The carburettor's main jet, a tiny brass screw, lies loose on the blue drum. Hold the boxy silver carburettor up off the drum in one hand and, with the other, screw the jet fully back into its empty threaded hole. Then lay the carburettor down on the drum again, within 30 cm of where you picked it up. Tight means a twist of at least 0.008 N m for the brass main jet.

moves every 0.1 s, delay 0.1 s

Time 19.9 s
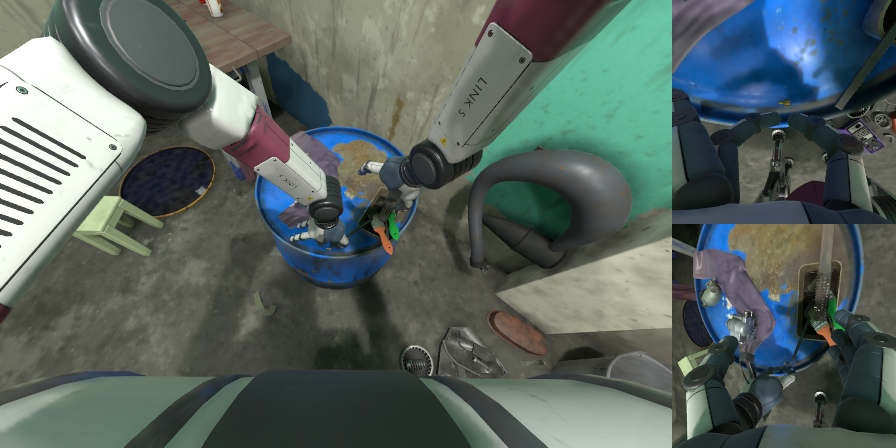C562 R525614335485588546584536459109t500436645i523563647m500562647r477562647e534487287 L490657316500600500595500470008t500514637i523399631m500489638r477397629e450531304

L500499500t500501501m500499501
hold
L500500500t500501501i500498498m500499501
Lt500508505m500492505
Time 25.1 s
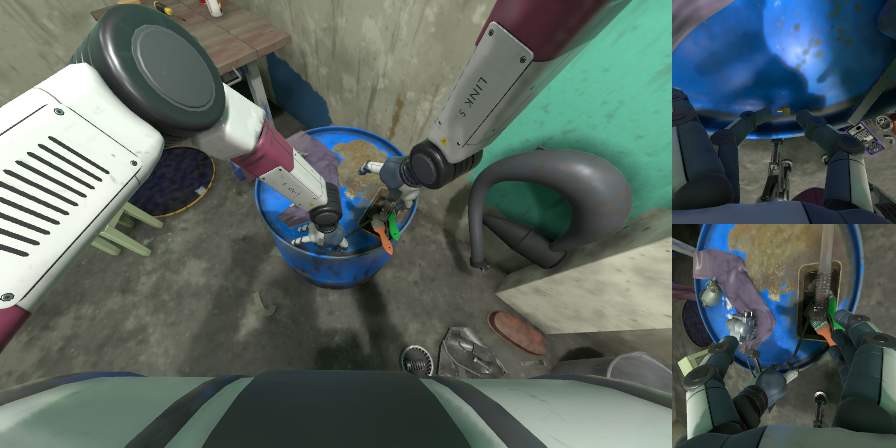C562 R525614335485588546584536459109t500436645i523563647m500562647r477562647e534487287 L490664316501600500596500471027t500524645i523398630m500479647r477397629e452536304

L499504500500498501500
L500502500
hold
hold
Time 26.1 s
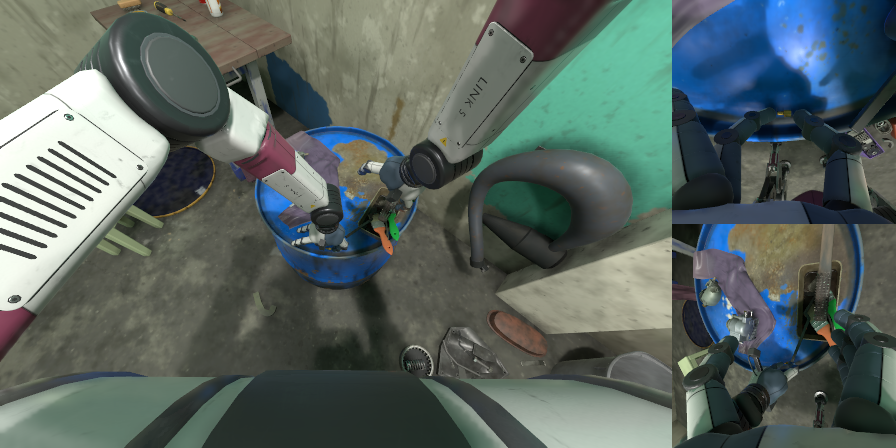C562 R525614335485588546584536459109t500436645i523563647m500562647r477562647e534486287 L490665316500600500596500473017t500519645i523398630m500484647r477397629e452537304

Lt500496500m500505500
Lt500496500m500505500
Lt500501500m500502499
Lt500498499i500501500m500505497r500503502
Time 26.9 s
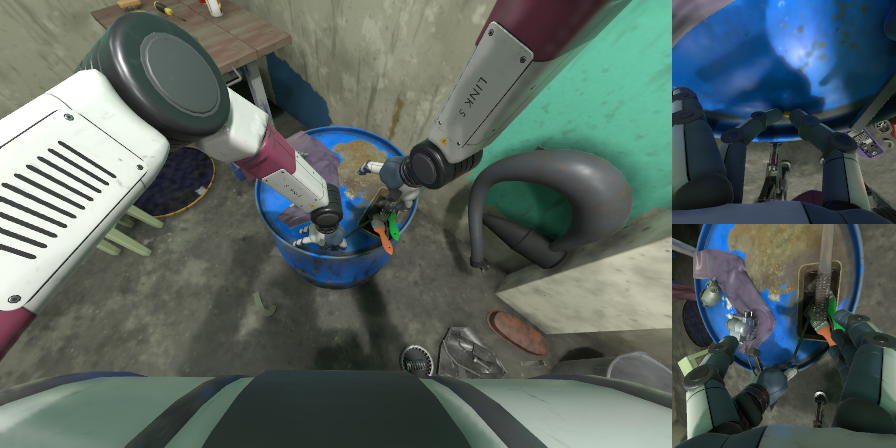C562 R525614335485587546584536459109t500436645i523563647m500562647r477562647e534486287 L490664316500600500596500473007t500515644i523403634m500490646r477402633e452537304

Li500501500r500505504
Lm500504498r500504503
L500501501
L499501504i500504503r500503502
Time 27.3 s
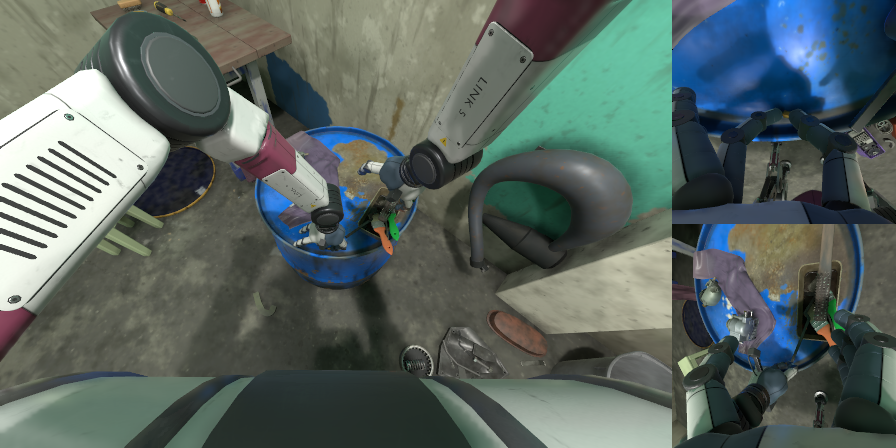C562 R525614335485587546584536459109t500436645i523563647m500562647r477562647e534487287 L490664316499600500596501473007t500515644i523405635m500490646r477404635e452537304

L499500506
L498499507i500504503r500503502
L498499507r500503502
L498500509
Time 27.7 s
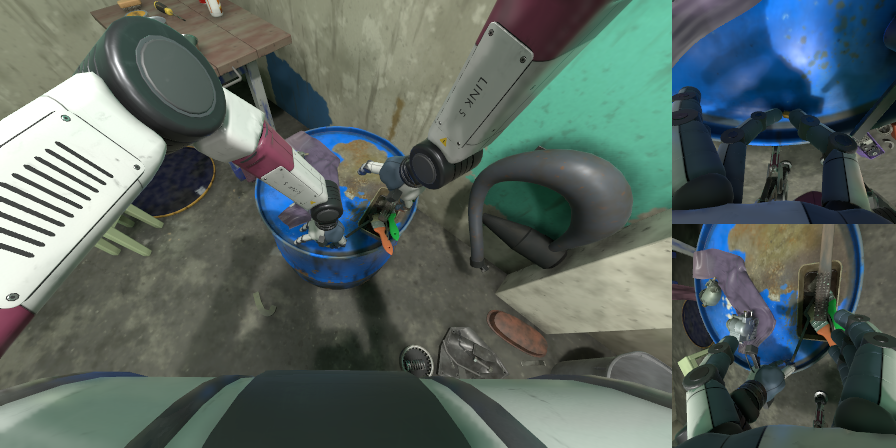C562 R525614335485587546584536459109t500436645i523563647m500562647r477562647e534486287 L489664319500600500596500473007t500515644i523409638m500490646r477407637e450538304

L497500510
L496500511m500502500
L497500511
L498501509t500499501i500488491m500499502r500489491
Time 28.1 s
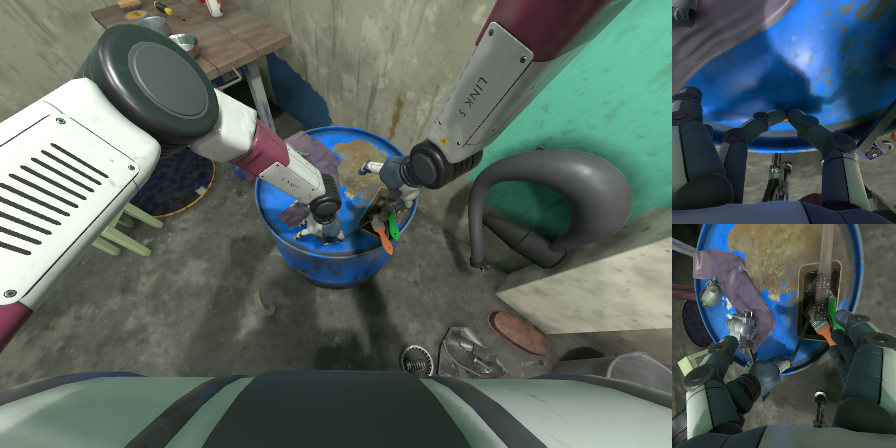C562 R525614335485587546584536459109t500436645i523563647m500562647r477562647e534486287 L488664323500600500596500473002t500514644i523409638m500494645r477409638e447540304

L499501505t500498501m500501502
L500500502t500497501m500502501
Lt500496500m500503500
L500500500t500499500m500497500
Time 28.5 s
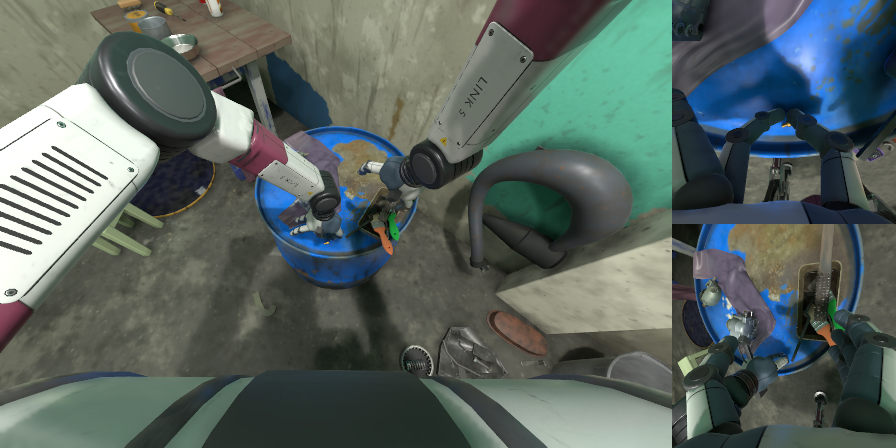C562 R525614335485587546584536459109t500436645i523563647m500562647r477562647e534486287 L487664325500600500596500473000t500511645i523398629m500495647r477398630e447541304

L500496500500501500500t500508500m500488500
L500490500500502500500
L500490500500506500500
L501495499500511500500
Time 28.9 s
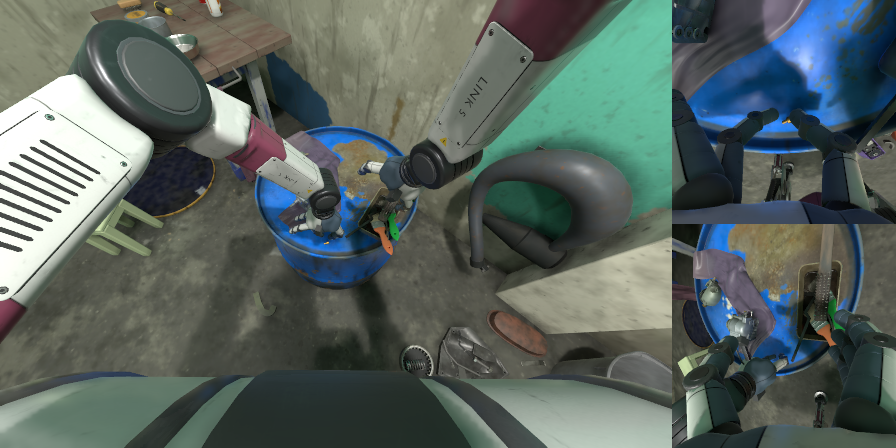C562 R525614335485587546584536459109t500436645i523563647m500562647r477562647e534486287 L487661325500600500595500469016t500518645i523397629m500484647r477398629e446539305

L501499498500515500500
L500500497500517500500
L500500497500519500500
L501500497499519500500
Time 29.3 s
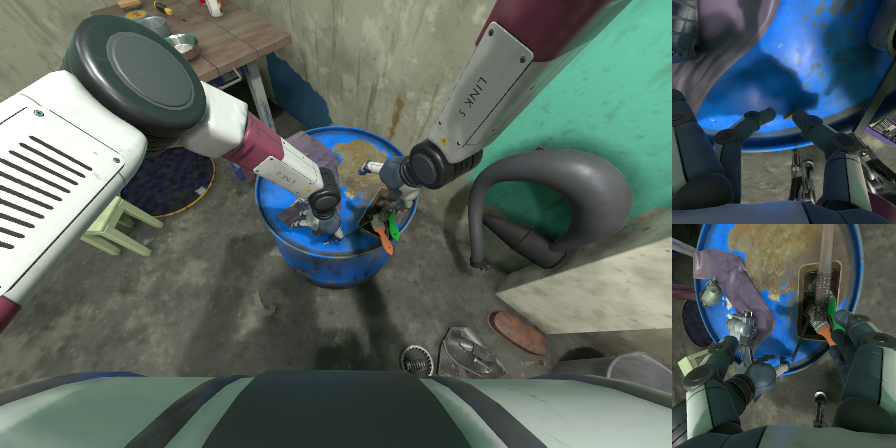C562 R525614335485587546584536459109t500436645i523563647m500562647r477562647e534486287 L488661324500600500584500446018t500519645i523397629m500483647r477398629e445539305

L501500497499519500500
L501500497500519500500
L501500497500518500500
L501500498500518500500i500501500e501499500
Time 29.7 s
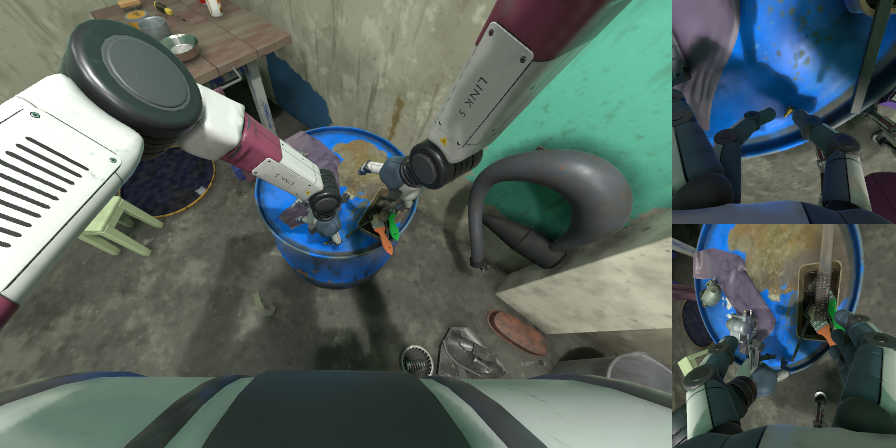C562 R525614335485587546584536459109t500436645i523563647m500562647r477562647e534486287 L488661323500600500566500425018t500519645i523397629m500483647r477398629e443540305

L501500497500519500500
L501499497500519500500i500499499
L501499498500517500500i500500501
L501500498500515500500i500499499
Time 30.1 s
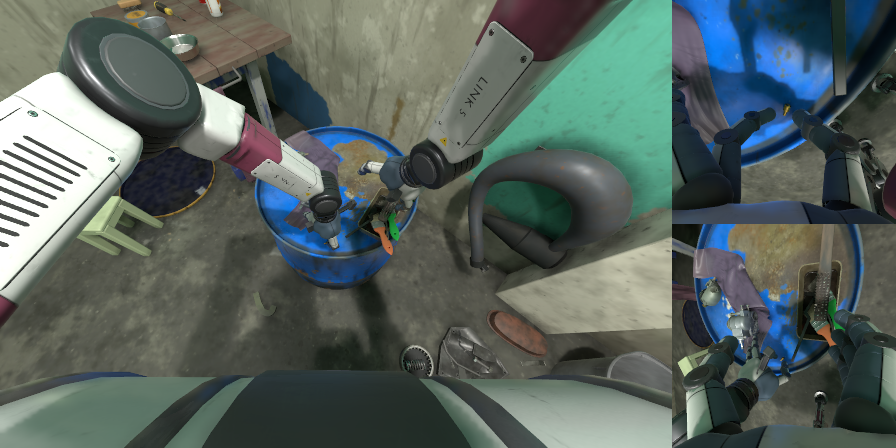C562 R525614335485587546584536459109t500436645i523563647m500562647r477562647e534486287 L489661321500600500543500410018t500519645i523397629m500483647r477398629e443539305

L501501498500511500500
L500500499500507500500i500499499
L500500499500504500500i500496496
Li500496496
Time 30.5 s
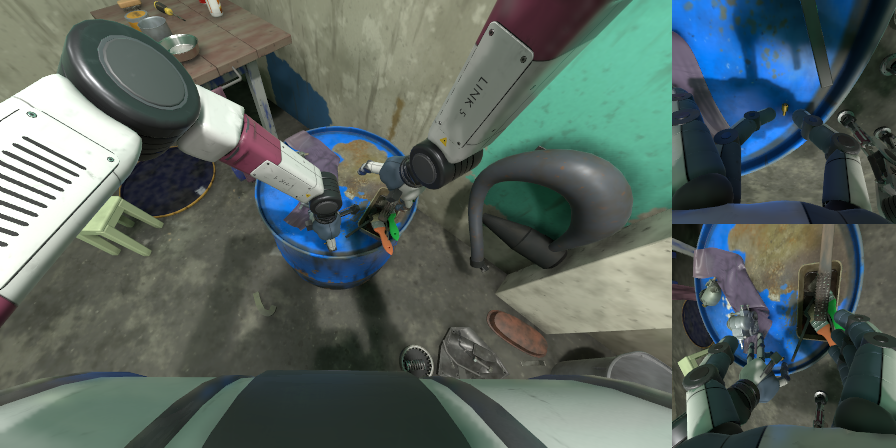C562 R525614335485588546584536459109t500436645i523563647m500562647r477562647e534486287 L489661321500600500532500405018t500519645i523400631m500483647r477398629e443540305

hold
Li500496496
Li500496496
L500503500
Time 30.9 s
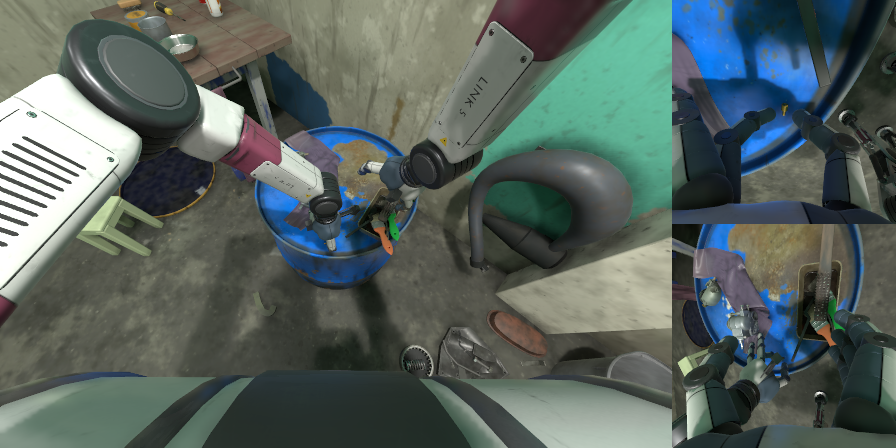C562 R525614335485588546584536459109t500436645i523563647m500562647r477562647e534486287 L489661321500600500532500405018t500519645i523400631m500483647r477398629e443540305

L499506501
L499509501499500499500
L500509501
L500506500
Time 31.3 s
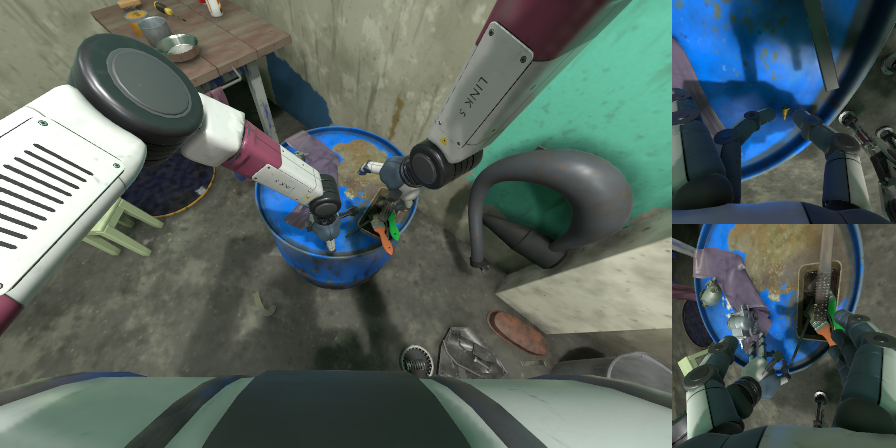C562 R525614335485588546584536459109t500436645i523563647m500562647r477562647e534486287 L489664321501600499532499405018t500519645i523400632m500483647r477398629e443543305

hold
hold
Lt500499500i500497498m500502500
Lt500495500m500505500
Lm500505500
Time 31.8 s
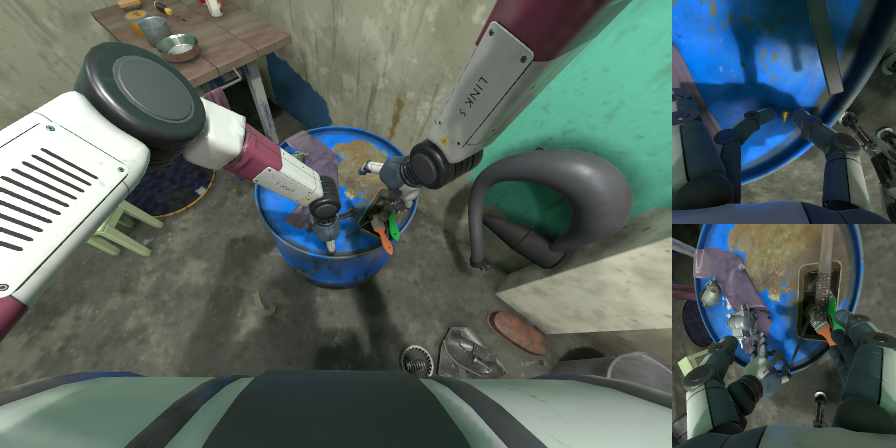C562 R525614335485588546584536459109t500436645i523563647m500562647r477562647e534486287 L489665321501600499532499405017t500519645i523399631m500484647r477398629e443543305

Lt500495500m500505500
Lt500495500m500505500
Lt500495500m500505500
Lt500495500m500505500
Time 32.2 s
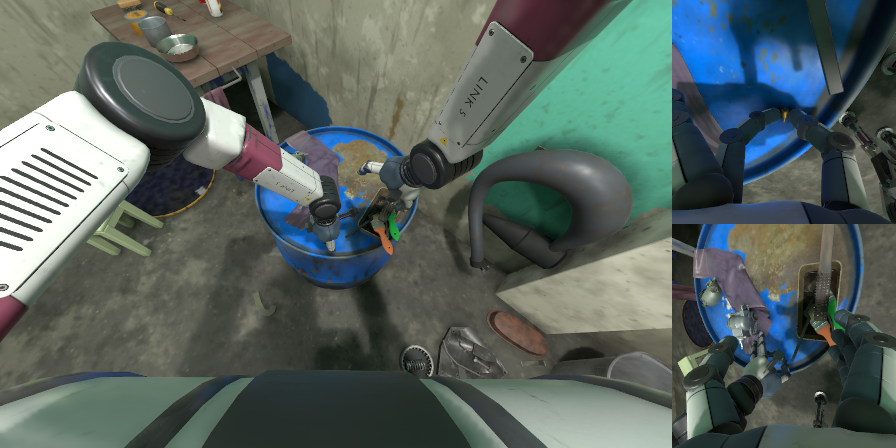C562 R525614335485588546584536459109t500436645i523563647m500562647r477562647e534486287 L489665321501600499532499405005t500513645i523398629m500490647r477398629e443543305

Lt500497500m500503500
Lt500498499i500502502m500505498r500501501
Li500505504m500505497r500502502
Lt500496498m500507497r500503503
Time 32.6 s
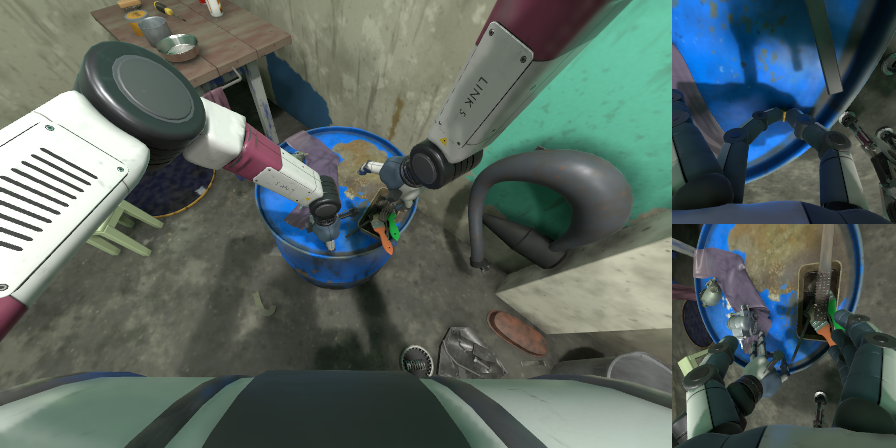C562 R525614335485587546584536459109t500436645i523563647m500562647r477562647e534486287 L489665321501600499532499405002t500511645i523398630m500491647r477398629e443543305

Li500504503m500505498r500504503
Li500504503r500505504
Li500504503r500505504
L500501500500498500500
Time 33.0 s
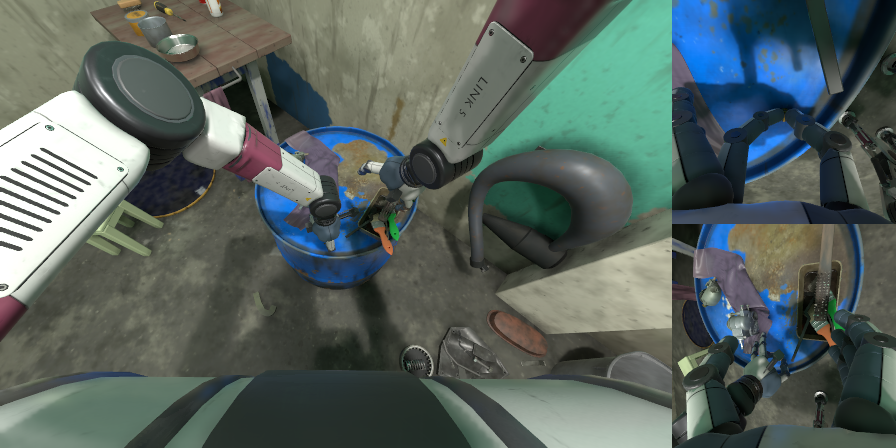C562 R525614335485588546584536459109t500436645i523563647m500562647r477562647e534486287 L489665321501600499532499405000t500510645i523405635m500493646r477404634e443543305

L500501500500495500500t500497499r500503503
L500501500500492500500
L500501500500490501500
L500501501500489501500i500501501r500498498
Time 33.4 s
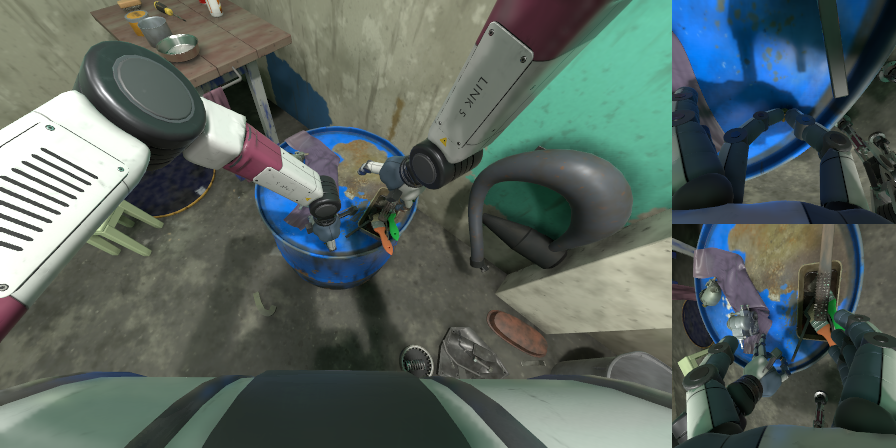C562 R525614335485587546584536459109t500436645i523563647m500562647r477562647e534486287 L489665321500600500542500409000t500510645i523406636m500493646r477406636e443543305

L500501501501489500500
L500501501501489500500
L500501501500488500500r500501501e505498500
L500501502500488500500
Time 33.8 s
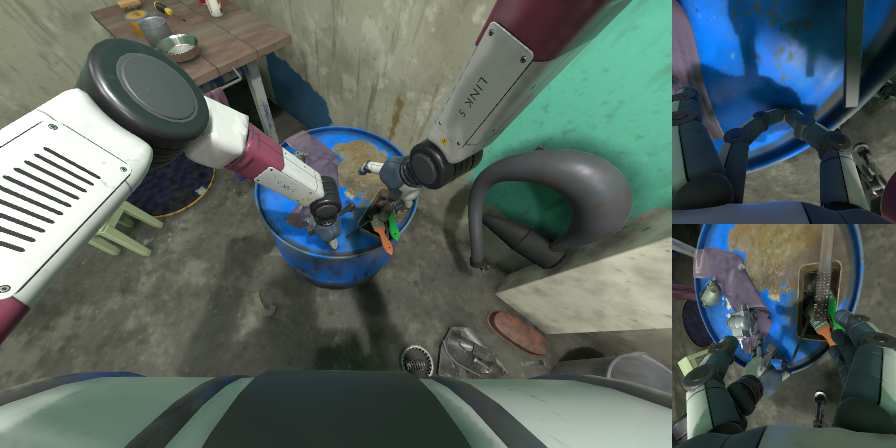C562 R525614335485587546584536459109t500436645i523563647m500562647r477562647e534486287 L489665322500600500556500417000t500510645i523407637m500493646r477404635e444542305

L499501502500488500500
L499501503500489500500m500504499r500500499
L499501503500490500500r500498498
L500501502500492500500r500499499
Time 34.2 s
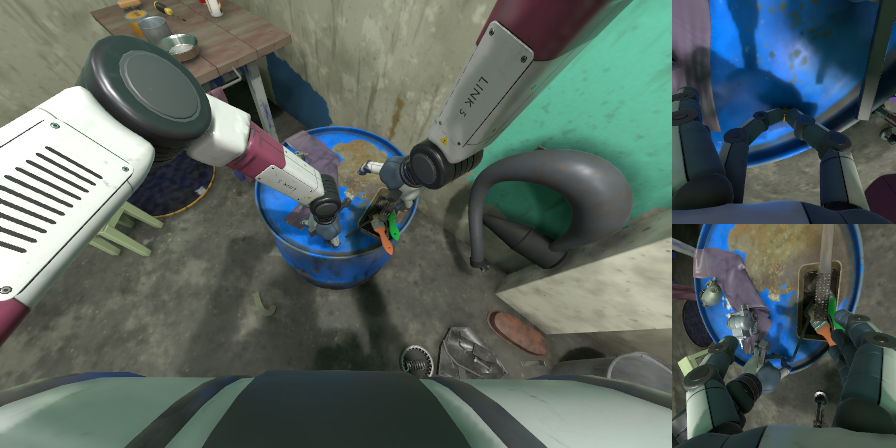C562 R525614335485588546584536459109t500436645i523563647m500562647r477562647e534486287 L488664323500600500569500428000t500510645i523407637m500493647r477405636e445542304

L500501501500494500500r500502501
hold
hold
hold
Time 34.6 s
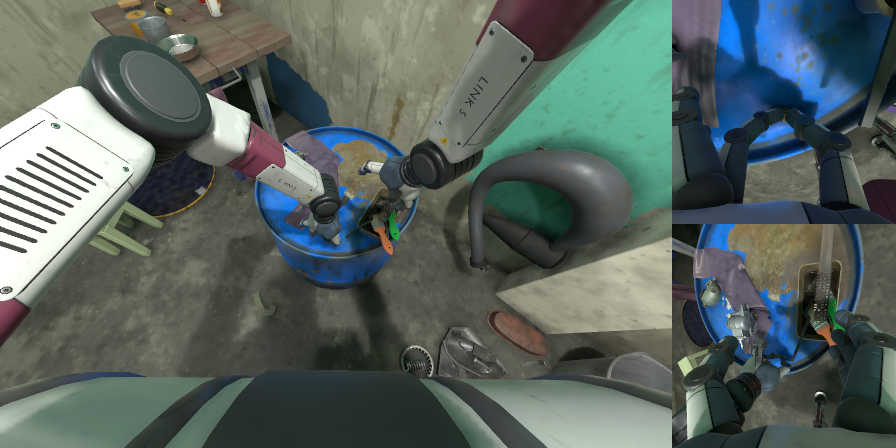C562 R525614335485587546584536459109t500436645i523563647m500562647r477562647e534486287 L488664323500600500573500431000t500511645i523407637m500492647r477408637e445542304

Lt500499500m500502500
Lt500501500m500499500r500499500
Lt500502500m500498500
Lt500503500m500497500
Lt500504500m500496500
Lt500507500i500496497m500492500r500497498
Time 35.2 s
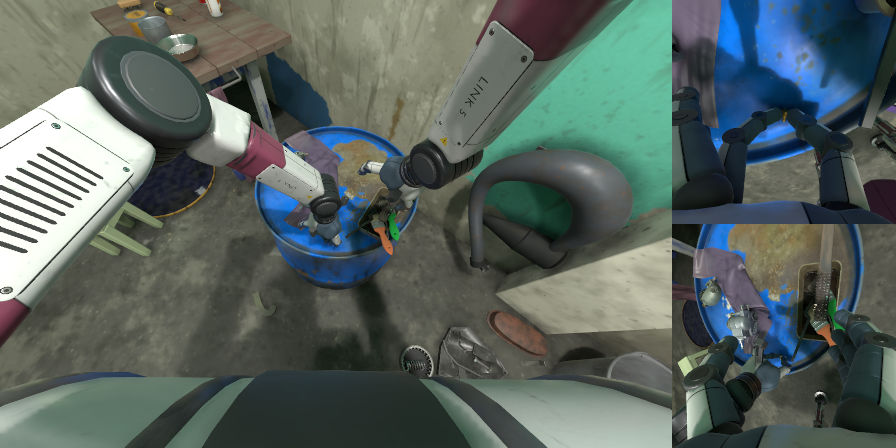C562 R525614335485588546584536459109t500436645i523563647m500562647r477562647e534486287 L488665323500600500573500431006t500513645i523407637m500490647r477406636e445542304

Li500494495m500494500r500494495
Lt500503500i500493494r500494495
Li500494495
Lr500493494
